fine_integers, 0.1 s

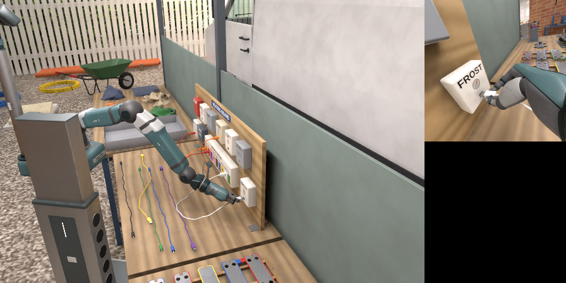R 0 -766 130, 47 -66 -59, -81 -59 2, 4, tips 17 34 124, 15 60 126, 7 45 63. Base. Camera -1257 -964 964, 89 21 -40, 21 -98 -4
25,-76577,13014,22138,-11114,11117,371,1654,3358,12445,1546,5991,12610,684,4467,6290,0,0,0

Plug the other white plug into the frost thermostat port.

53,-76907,12696,22115,-11133,11096,15,1722,4201,12218,1682,5112,12365,681,4474,6289,0,0,-3
